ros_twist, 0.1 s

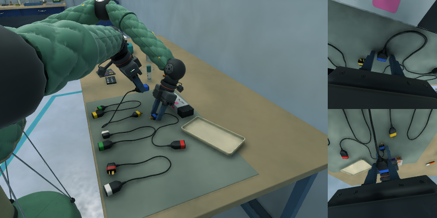R 674 -95 166, 41 11 -90, -25 97 0, 29. L 736 -78 17, -42 -10 -90, 24 -97 -1, 41. Camera 575 -846 532, 21 82 -53, 97 -25 -1

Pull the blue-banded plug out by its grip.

right_twist: {linear: {x: 0.004, y: -0.001, z: -0.002}, angular: {x: 0.00, y: 0.00, z: 0.00}}
right_gripper: {position: 0.000}
left_twist: {linear: {x: 0.003, y: 0.000, z: -0.003}, angular: {x: 0.00, y: 0.00, z: 0.00}}
left_gripper: {position: 0.049}
